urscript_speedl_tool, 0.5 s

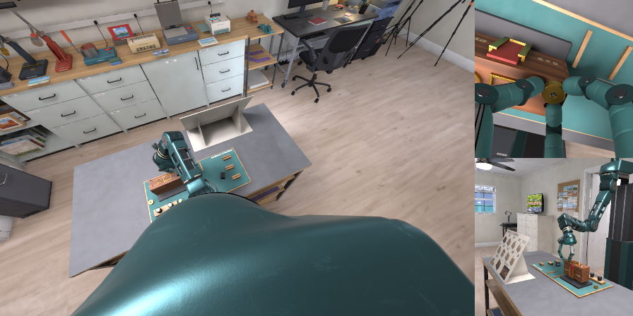R -312 721 342, 0 100 0, 97 -1 26, 24, tips 0 -21 151, 17 10 151, -18 11 152. Base. Camera 858, 0 87 50, 100 0 0

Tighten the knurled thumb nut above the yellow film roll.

speedl(in_tool([0.001, 0.001, -0.001, 0.00, 0.01, -0.94]), a=5)
rq_move(220)
set_thumb([0.000, 0.000, 0.000])
set_index([-0.001, -0.002, 0.002])
set_middle([0.005, -0.004, 0.000])
set_base([0.000, 0.000, 0.000])
